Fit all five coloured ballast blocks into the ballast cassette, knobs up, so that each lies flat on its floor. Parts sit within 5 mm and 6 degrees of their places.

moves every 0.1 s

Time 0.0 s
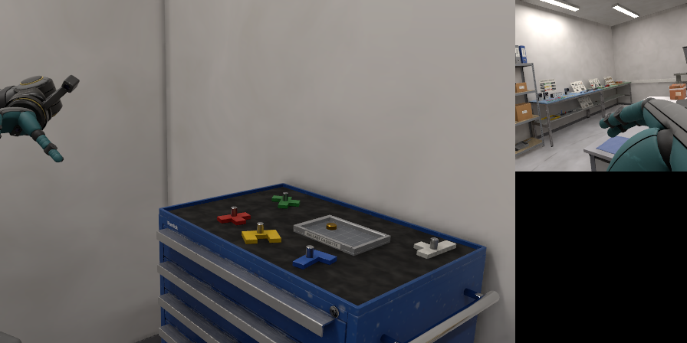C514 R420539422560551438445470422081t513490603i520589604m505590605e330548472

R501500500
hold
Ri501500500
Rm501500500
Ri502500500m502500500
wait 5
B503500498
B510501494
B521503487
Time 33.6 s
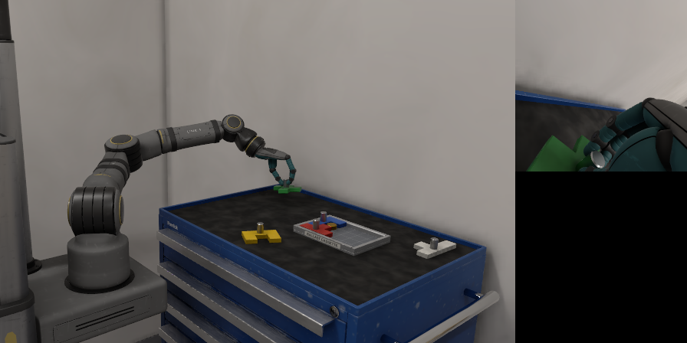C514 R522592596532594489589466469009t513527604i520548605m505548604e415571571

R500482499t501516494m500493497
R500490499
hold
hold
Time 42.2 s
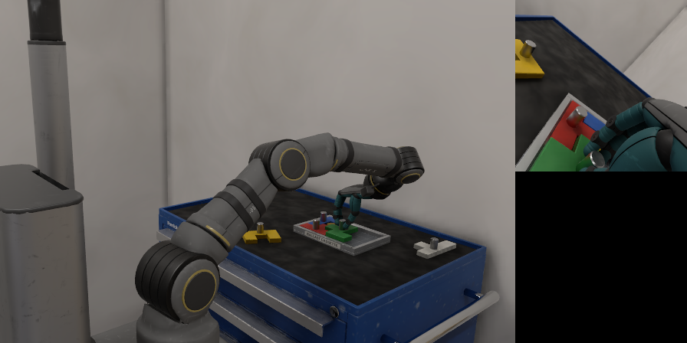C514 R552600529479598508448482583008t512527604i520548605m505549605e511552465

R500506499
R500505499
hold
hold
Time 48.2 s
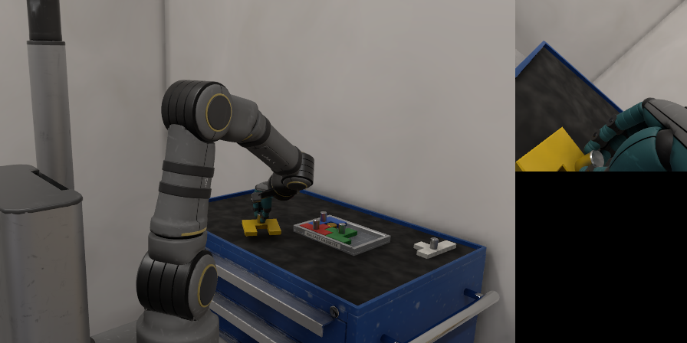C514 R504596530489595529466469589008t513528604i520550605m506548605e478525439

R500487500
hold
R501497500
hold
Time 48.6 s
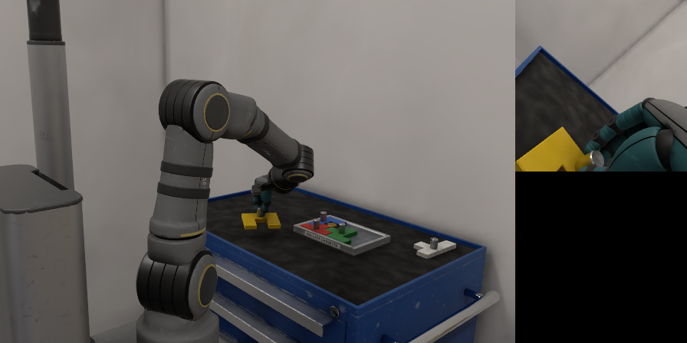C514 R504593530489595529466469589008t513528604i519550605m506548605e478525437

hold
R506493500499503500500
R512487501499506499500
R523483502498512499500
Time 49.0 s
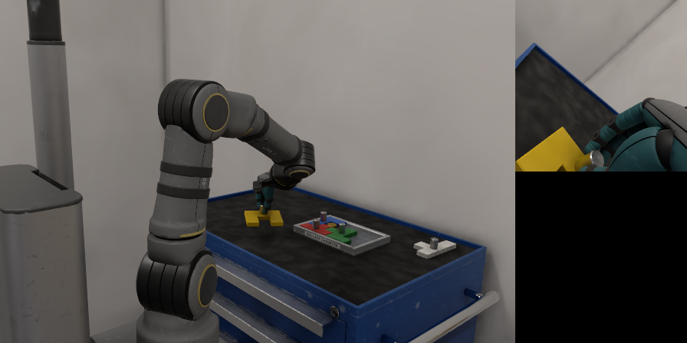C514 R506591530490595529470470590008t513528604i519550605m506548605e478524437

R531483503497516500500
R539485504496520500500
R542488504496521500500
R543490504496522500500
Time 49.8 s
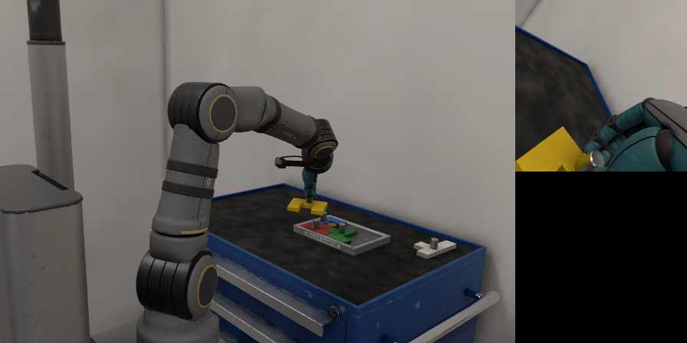C514 R534585534502598521517479596008t513528604i519550605m506548605e480526442

R544500504496523501500
R543502504496523501500
R544504504497522502500e507511528
R543509505497522502500e508513532
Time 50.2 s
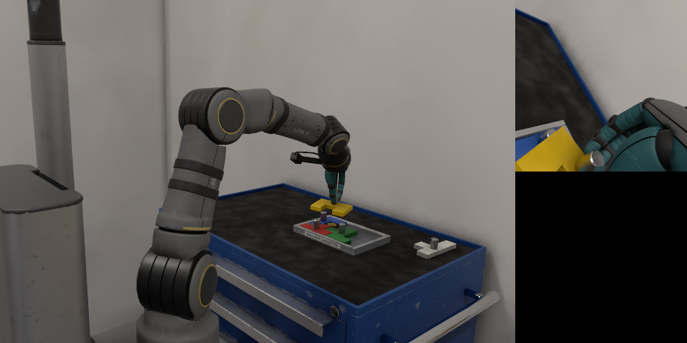C514 R549586536504599515542484589008t512528605i519550605m506549605e483528449

R542514505497521502500
R537519504497519501500
R530523503498515501500
R519522501499510501500
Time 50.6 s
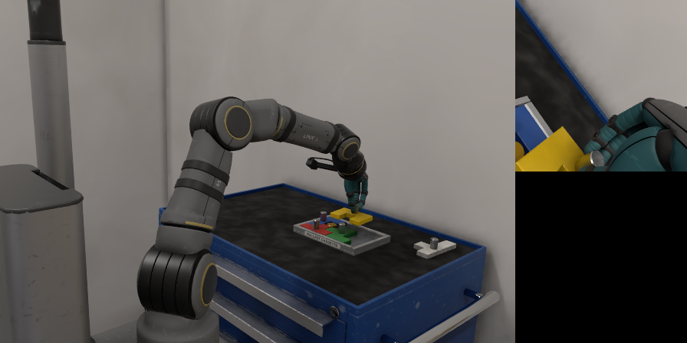C514 R561593538505599511561488579008t512528605i519550605m506549605e486534460

R510519500
R504511499
hold
hold
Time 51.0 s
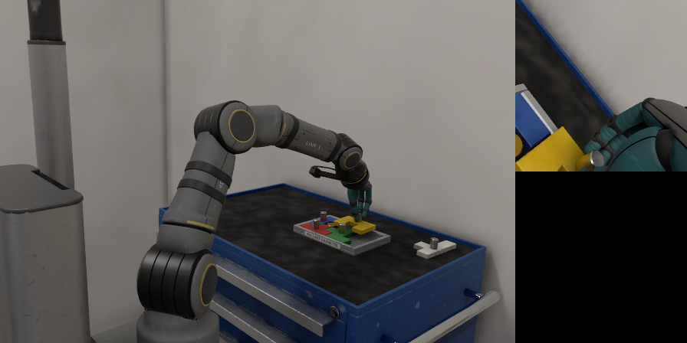C514 R563597538505599511563489577008t512528605i519550605m506549605e488536463

hold
hold
hold
R500498499
R499498499
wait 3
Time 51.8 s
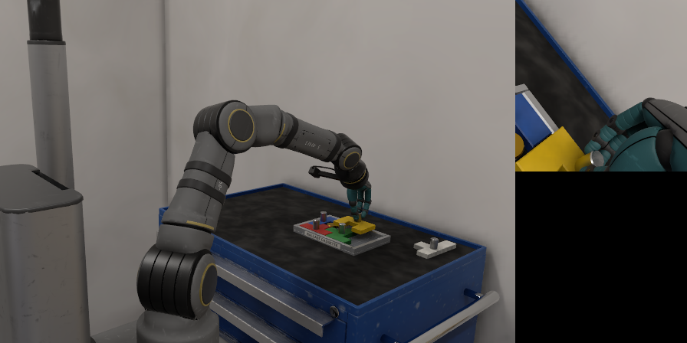C514 R563597538505599511563488577008t512528605i519550605m506549605e487535462

R500499499498501501500
R500500499497501501500
R500502500
R500504499
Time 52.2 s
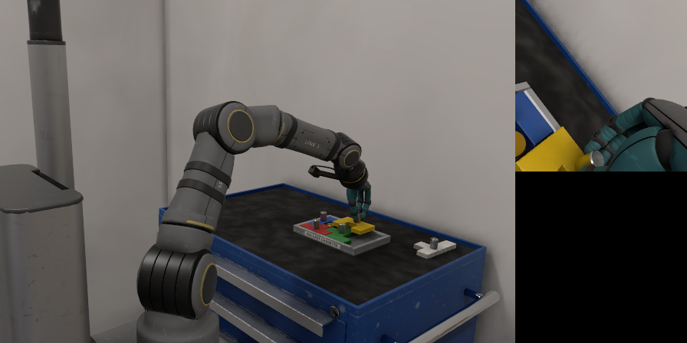C514 R563598538505600508564491577008t512528605i519550605m506549605e487536464

R500505499
R500506499
R500507499
R501506499
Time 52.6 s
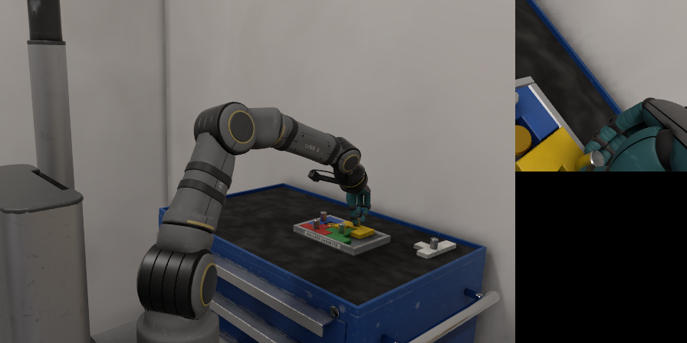C514 R563601538504600508564491577008t512528605i519550605m506549605e487536464

R501504499
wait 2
Rt500513495i500495498m499494497
Rt500505498i500498499m500498499
Rt500499500i500501500m500501500
Rt500499500i499501500
Rt500498500i499502500m500502500
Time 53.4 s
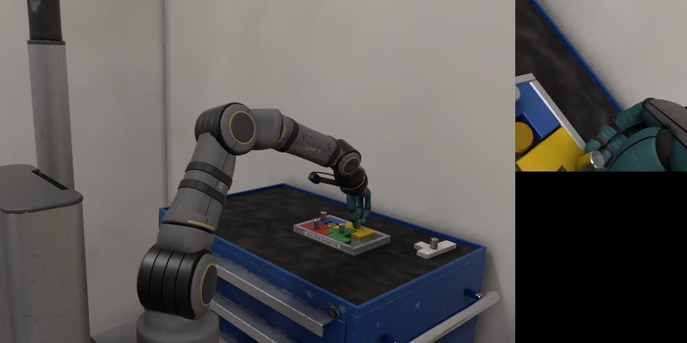C514 R563601538505600508564491577012t512526605i519552605m505550606e488537464

R500499500t500498500i500502500m500502500
Rt500495500i500505500m500507500
Ri500505500
Rt501497500i500503500m500504500
R501499499
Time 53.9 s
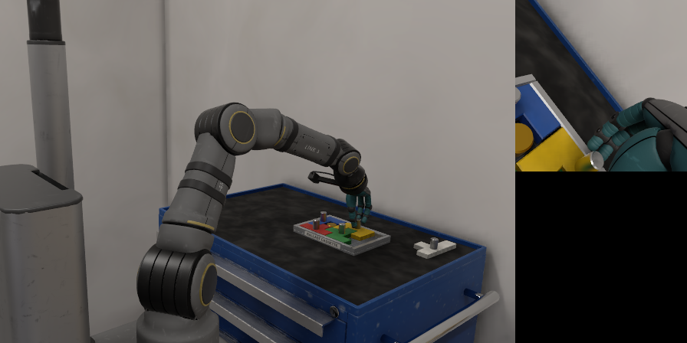C514 R563601538504600508564491577022t512522605i519557605m505557606e488537464

R502492498t501500500
R505485496501501500500t500498500i500502501m500502500
R512479490502501498500t500497500m500503500
R521478483503502497500i500502500
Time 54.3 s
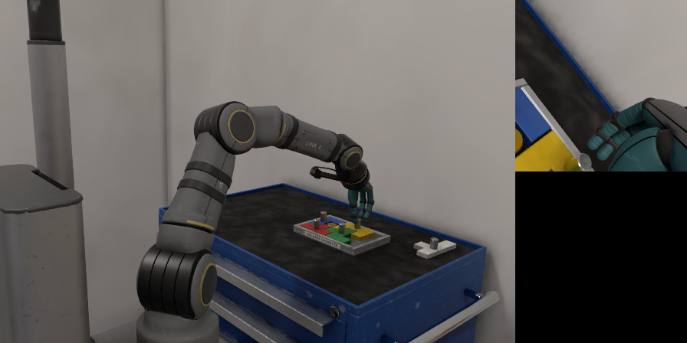C514 R564597537505599509564490576025t513521605i520558606m505558606e488536463

R532481475505502495500
R541485469506503494500
R547492464507503493500
R550497462507503492500
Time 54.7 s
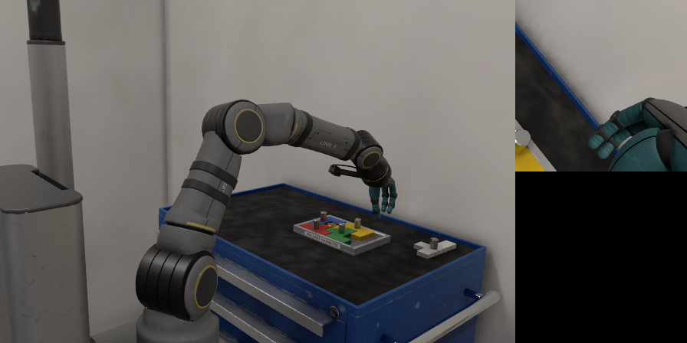C514 R577592528512598515565481573028t513519605i520559605m505560606e492534458

R549502463507503492500
R546506465507503493500e523505487
R539509470506503494500
R532510475505503495500
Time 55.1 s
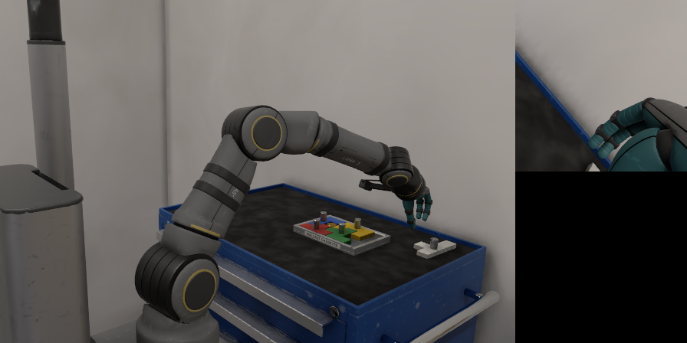C514 R593593517520595522566470569028t513519605i520559605m505560606e501536454

R523510482503502496500
R515510488502501497500
R508507494
hold
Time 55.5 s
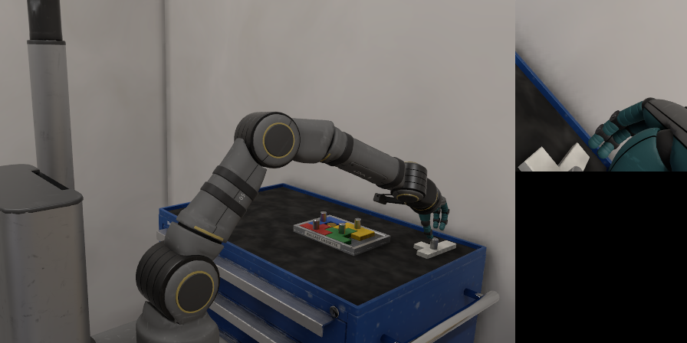C514 R600597512524594525566465567028t513519605i520559605m505560606e505538451

R501501499
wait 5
R500500501
hold
hold
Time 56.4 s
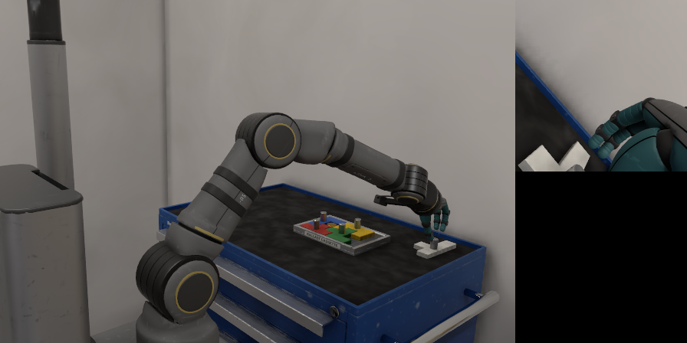C514 R600597512524594525566465567028t513519605i520559605m505560606e505538451

hold
R500505500
R500511499
R500515499
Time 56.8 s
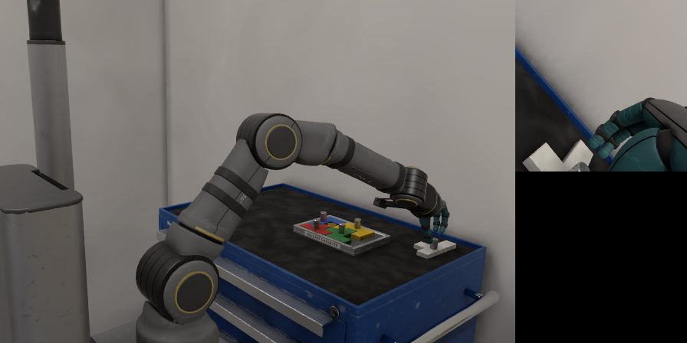C514 R600599512525594525566465567028t513519605i520559605m505560606e506538451

R501515499t500504500i500498500m500496500
R501512500t500506500i500495500m500494500
R501508500t500506500
R500504500t500505500i500495500m500494500
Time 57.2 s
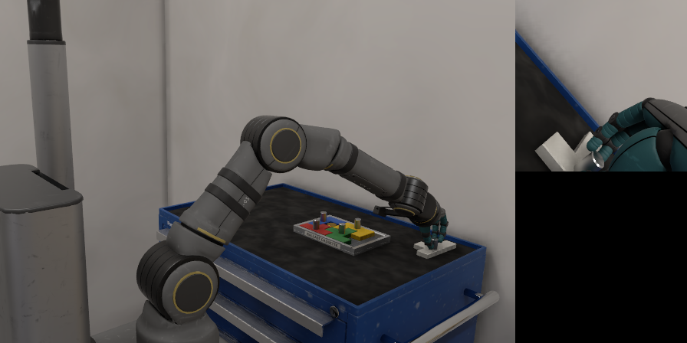C514 R600603512525594525566465567017t513525605i520555605m505554606e508539451

Rt500505500i500495500m500494500
Rt500499500i500495500m500494500
Ri500495500m500499499
Rt500504499i500499499m500497498
Rt501511497i500497498m500495497
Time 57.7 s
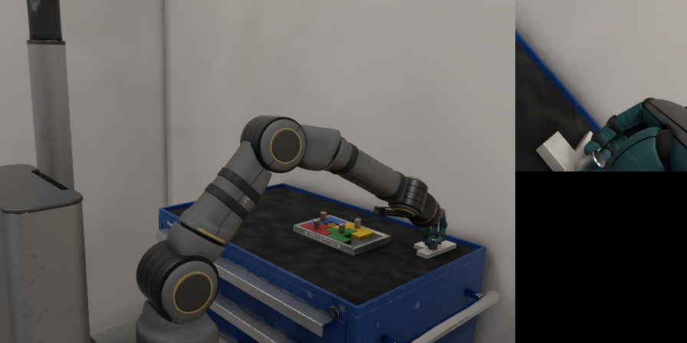C514 R600603512525594525566465567012t513526604i520550606m505551606e508539451

Rt502518494i499494497m499491496
Rt502518494i499493498m499490496
R501499501
R501496500
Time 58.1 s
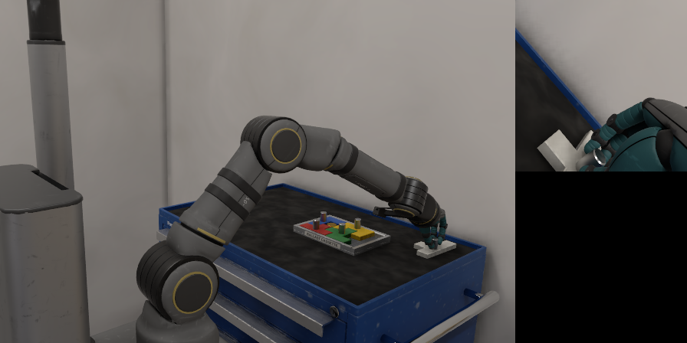C514 R600603512524594525566465567009t513529604i520551605m505550605e508539451

R501491500i498492497
R500485500
R500479500
R500477500
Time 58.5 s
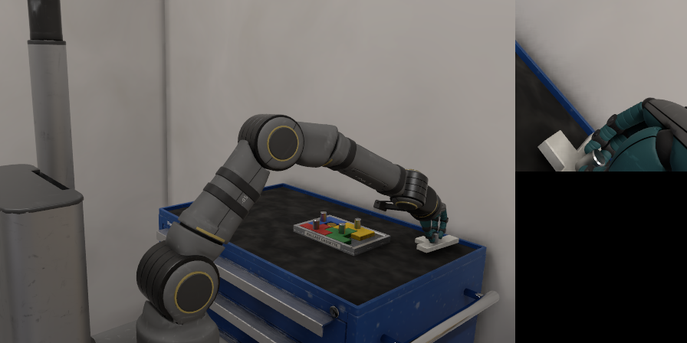C514 R600599512524594525566465567009t513528604i520550605m505549605e506538451

R500477499
R500480499
R499486499
hold
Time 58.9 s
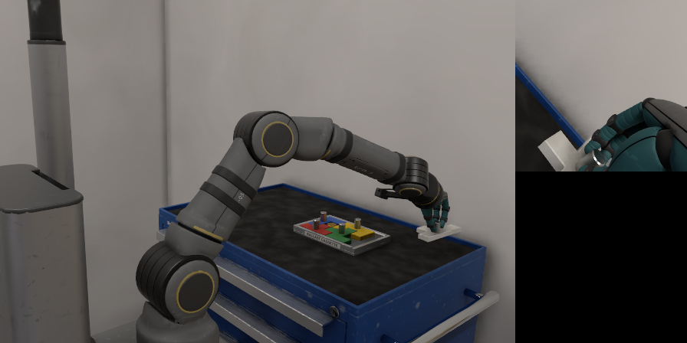C514 R600593512524594525566465567009t513528604i520550605m505549605e505537451

hold
hold
R493498501
R484497503500498500500
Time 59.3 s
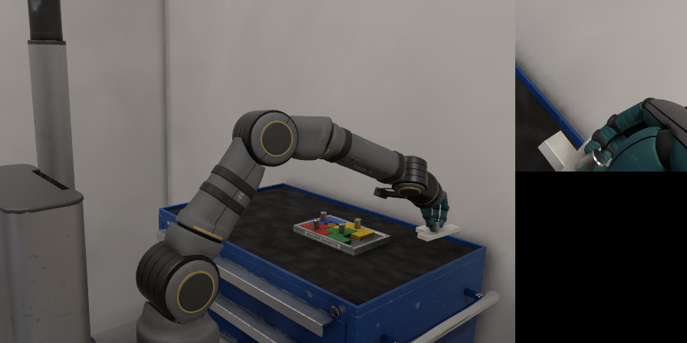C514 R599593512524594525566465567009t513528604i520550605m505549605e504537451

R472496505500497500500t500516494m500492496
R463496506500496501500
R453498507500496501500
R445500509501495502500
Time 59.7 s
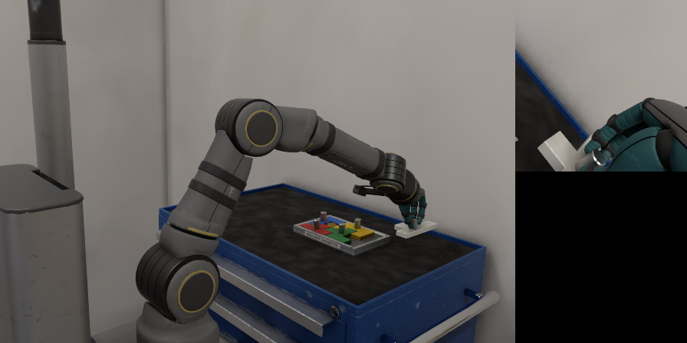C514 R586592514523594526563465570009t513528604i520550605m505549605e497532448

R442502510500494502500
R444504509500494502500
R451506508500495501500
R460508506500496501500
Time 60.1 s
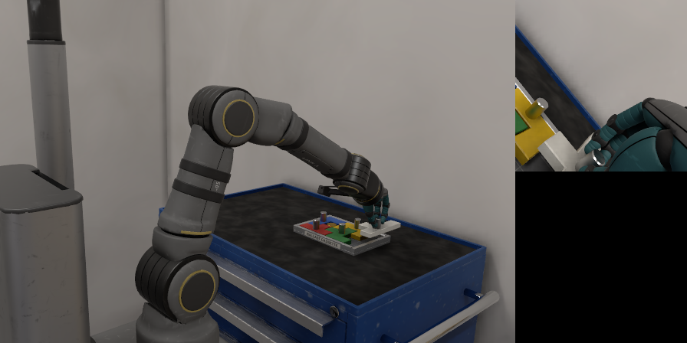C514 R567594517520594528559466573009t513528604i520550605m505549605e488527442

R472509504500497501500
R483509502
R492506501
R497503500
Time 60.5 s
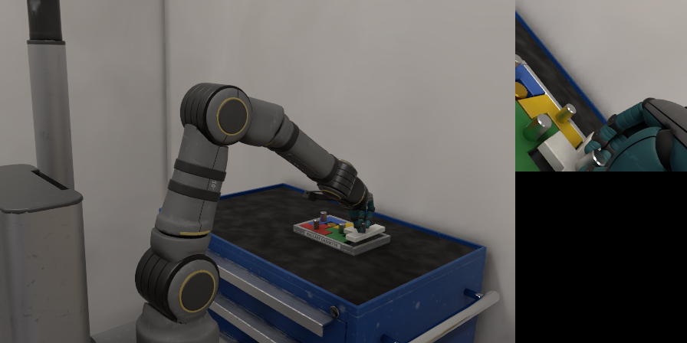C514 R561597518519594528558467575009t513528604i520550605m505549605e485526440

hold
hold
hold
R500500499500500501500
R500501499500501502500
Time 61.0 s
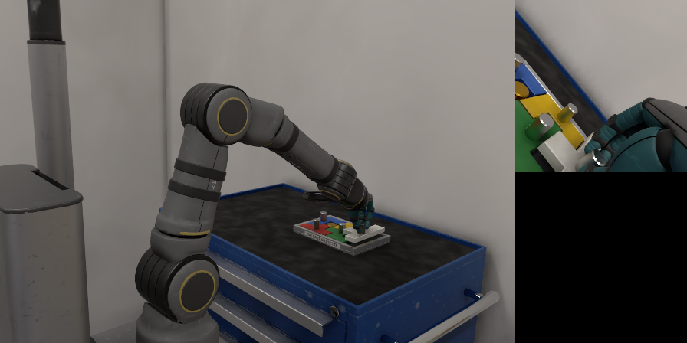C514 R561597518518594528558467575009t513528604i520550605m505549605e485526440

R500503499
R501505499
R501506499
R501507499
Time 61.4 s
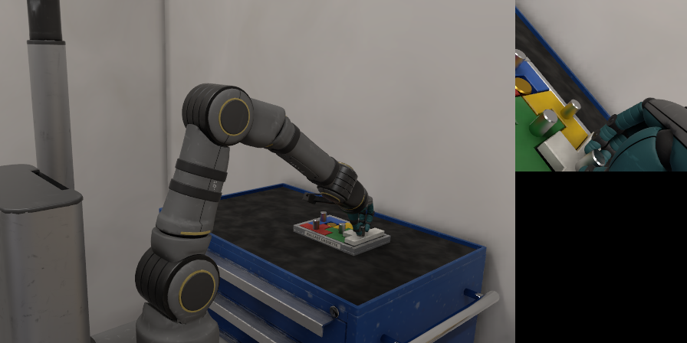C514 R561599518517595527559468574009t513528604i520550605m505549605e486526440

R500507500
R500506499
R500504500
R500501499501500500500
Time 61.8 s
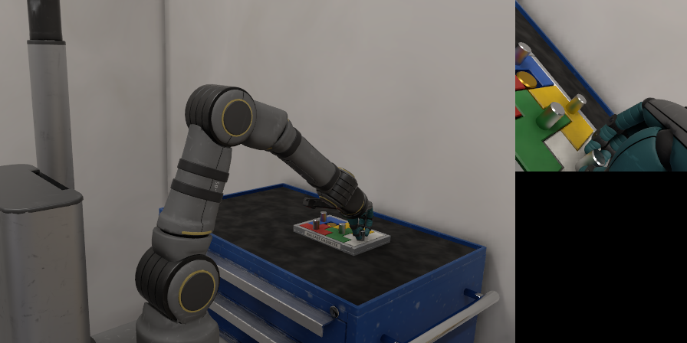C514 R561602518517595527559468574009t513528604i520550605m505549605e487527441

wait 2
Rt499516494
R501500500t499512496i499494498m500494498
Rt500504499i500498499m500498499
R501499500t500499500i500501500m500501500
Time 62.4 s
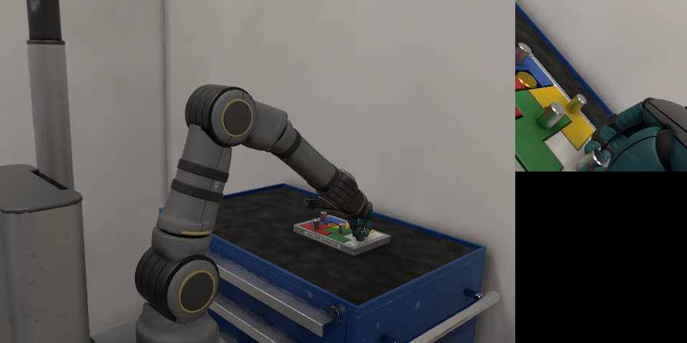C514 R561602518517594528559467574010t513528604i520551605m505550606e487527441

Rt500499500i500501500m500501500
Rt500498500i500502500m500502500
Rt500498500i500502500m500502500
Rt500497500i500504500m500504500
Rt500497500i500503500
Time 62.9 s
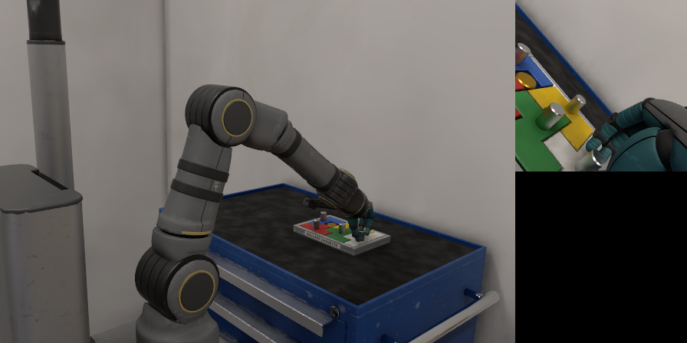C514 R561602518517594528559467574017t513524604i520555605m505553606e487527441

Rt500498500i500501500m500504500
R500499499
R499493499
R498485497t500497500i500502500m500502500
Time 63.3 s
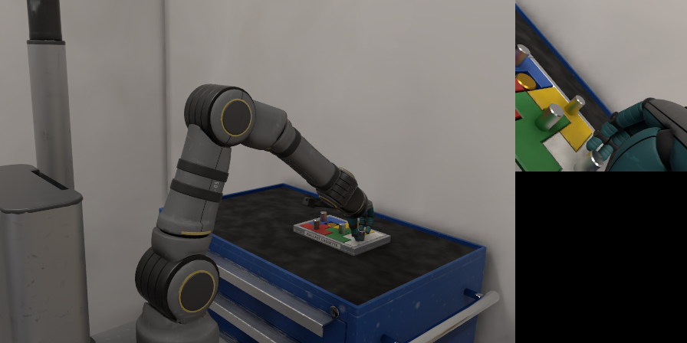C514 R561600518517594528559467574020t513523604i520555605m505556606e487526441

R494476493t500492500i500508500m500507499
R488470488499500499500i500508500
R481467482499501499500m500505500
R476467477499501498500
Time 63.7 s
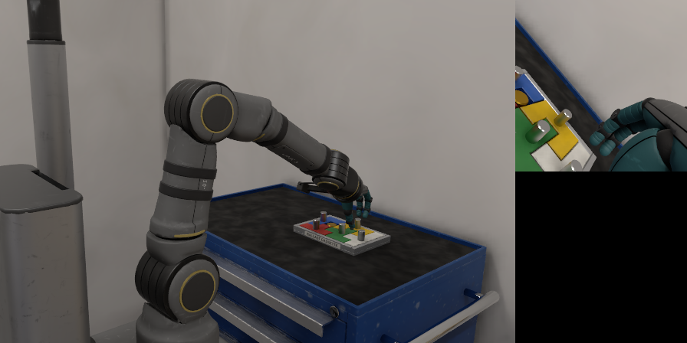C514 R556590513518594528559467574034t513516604i520563605m505563605e480524435

R476471476
R478476479
R485481485499500499500
R490486490
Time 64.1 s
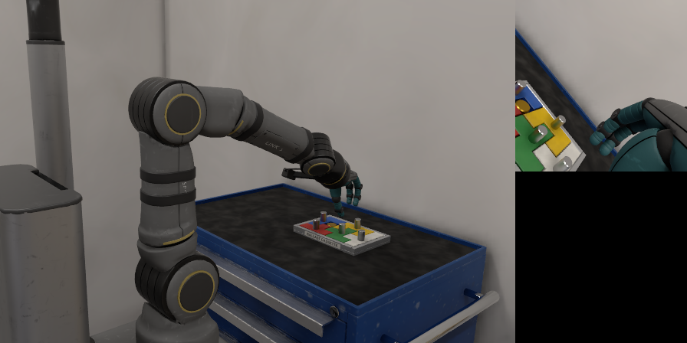C514 R549582506520594527558466574035t513515604i520563605m505563605e470523426

R496491495
hold
hold
R501500500
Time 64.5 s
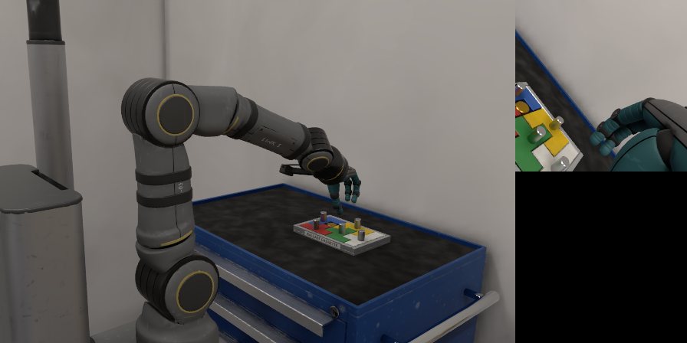C514 R548580505520594527558466574035t513515604i520563605m505563605e467524424

hold
hold
hold
hold
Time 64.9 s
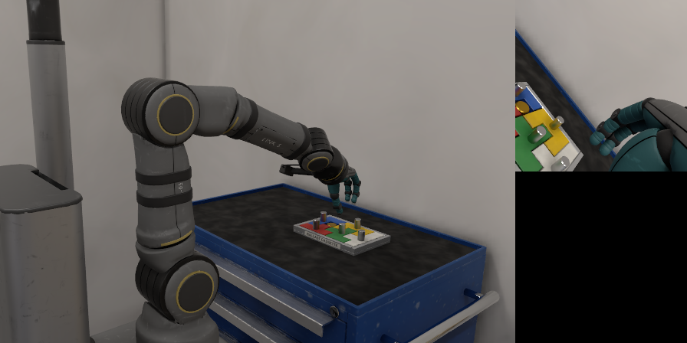C514 R548580505520594527558466574035t513515604i520563605m505563605e467524424

hold
hold
hold
hold
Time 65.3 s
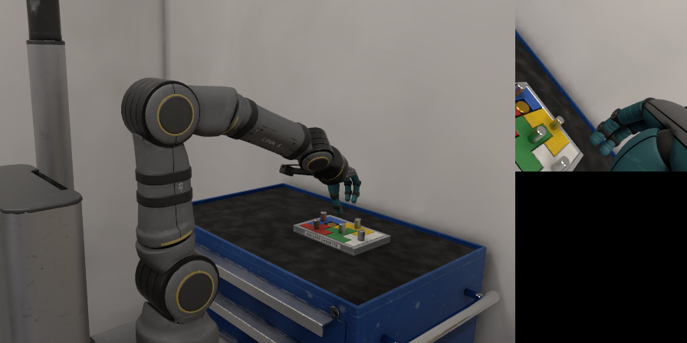C514 R548580505520594527558466574035t513515604i520563605m505563605e467524424

done
